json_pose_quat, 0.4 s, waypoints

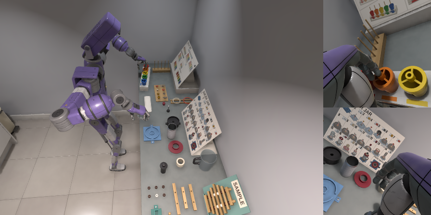R 291 -391 1191, 0 1 -100, 100 0 0, 56, tips 15 11 124, 24 82 125, 6 82 126, -10 40 66. L 328 451 983, 2 1 -100, -89 -46 -2, 57, tips 15 -11 125, 24 -83 126, 6 -82 126, -10 -40 66. Base. Camera 310 -1147 2070, 10 69 -72, 99 -10 4
{"right": {"position": [0.291, -0.391, 1.191], "rotation": [0.003, -0.708, -0.707, -0.002], "gripper": 0.056, "thumb": [0.015, 0.011, 0.124], "index": [0.024, 0.082, 0.125], "middle": [0.006, 0.082, 0.126], "ring": [-0.010, 0.040, 0.066]}, "left": {"position": [0.328, 0.451, 0.983], "rotation": [0.009, -0.856, 0.518, -0.008], "gripper": 0.057, "thumb": [0.015, -0.011, 0.125], "index": [0.024, -0.083, 0.126], "middle": [0.006, -0.082, 0.126], "ring": [-0.010, -0.040, 0.066]}, "base": [0.000, 0.000, 0.000]}

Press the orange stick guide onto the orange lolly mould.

{"right": {"position": [0.292, -0.391, 1.192], "rotation": [0.001, -0.708, -0.707, -0.002], "ring": [-0.010, 0.040, 0.065]}, "left": {"position": [0.357, 0.460, 0.986], "rotation": [-0.002, -0.856, 0.517, 0.003], "thumb": [0.015, -0.010, 0.125], "index": [0.024, -0.084, 0.126], "middle": [0.007, -0.082, 0.126], "ring": [-0.010, -0.040, 0.065]}}
